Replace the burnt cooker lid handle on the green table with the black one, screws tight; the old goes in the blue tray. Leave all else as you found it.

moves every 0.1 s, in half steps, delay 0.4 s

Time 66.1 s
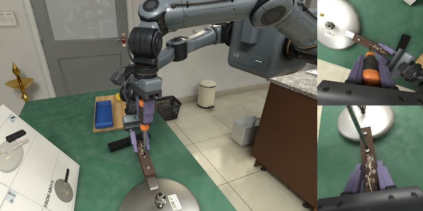C528 R485618380520571432404500471032e523551481 L489580372495600498464500593030e568503385

L500500500495606498500e502500499
L500502500495598498500e500500500
L500506500497562499500
L500514500500514500500
L500510500503456501500
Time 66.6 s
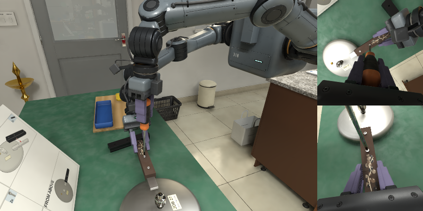C528 R485618380520571432404500471032e523551481 L489580372495600498562504578030e568502384

L497506499504412503500
L497504499505396502500
L497504499506392504500
L499504498506390504500e501508493
L499504498506390504500e504500494
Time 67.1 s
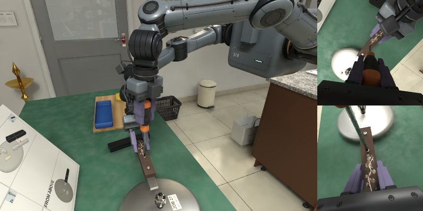C528 R485618380520571433404500471032e523550481 L489581372495600498556504583030e567505384

L500504500504392503500e502502495
L500504500504390503500e502500495
L499504498506390504500e502498495
L499504498506392504500e502500495
L500504500505392502500e503500496
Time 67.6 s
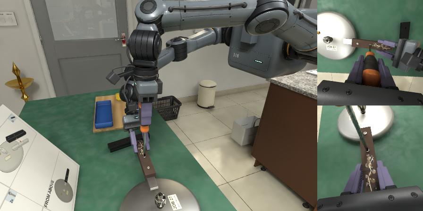C528 R485618380520571433404500471032e523551481 L489581372496600498457500590030e567508384

L500504500505390502500e501502497
L500504500504392503500e504502494
L500504500504392503500e504500494
L502504499506390504500e501500493
L500504500506390504500e504498494
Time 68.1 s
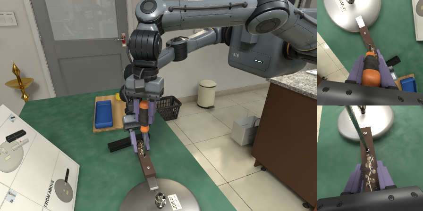C528 R485618380520571433404500471032e523551481 L489581371496600499400496508030e567507383

L500504500505392502500e502498499
L500504500505392502500e501502497
L500504500505390502500e502504495
L500504500505390502500e503500496
L501504502505390502500e503500496
